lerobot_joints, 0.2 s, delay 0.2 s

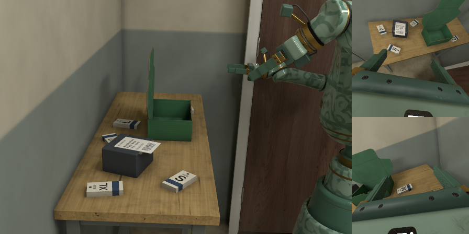R joints -2 26 -14 119 -21 -19 -123, 519 -224 171, 98 20 3, 20 -98 -8, 110. L joints -31 52 74 141 117 -99 -142, 333 431 325, 74 -15 -66, -18 -98 1, 110. Torso joints 351. Base. Camera 252 1396 542, 28 -90 -35, -95 -31 3
{"right_j1.pos": -1.7, "right_j2.pos": 26.0, "right_j3.pos": -13.6, "right_j4.pos": 118.9, "right_j5.pos": -20.8, "right_j6.pos": -19.0, "right_j7.pos": -123.0, "right_grip.pos": 100, "left_j1.pos": -30.7, "left_j2.pos": 52.4, "left_j3.pos": 73.8, "left_j4.pos": 141.2, "left_j5.pos": 117.0, "left_j6.pos": -99.0, "left_j7.pos": -142.4, "left_grip.pos": 100, "t1.pos": 351.3, "forward.pos": 0.0, "left.pos": 0.0, "turn_left.pos": 0.0}

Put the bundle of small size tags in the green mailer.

{"right_j1.pos": -1.6, "right_j2.pos": 25.9, "right_j3.pos": -13.6, "right_j4.pos": 118.7, "right_j5.pos": -21.0, "right_j6.pos": -18.9, "right_j7.pos": -123.0, "right_grip.pos": 100, "left_j1.pos": -28.2, "left_j2.pos": 50.8, "left_j3.pos": 67.2, "left_j4.pos": 140.0, "left_j5.pos": 109.2, "left_j6.pos": -100.2, "left_j7.pos": -137.1, "left_grip.pos": 100, "t1.pos": 351.7, "forward.pos": 0.0, "left.pos": 0.0, "turn_left.pos": 0.0}
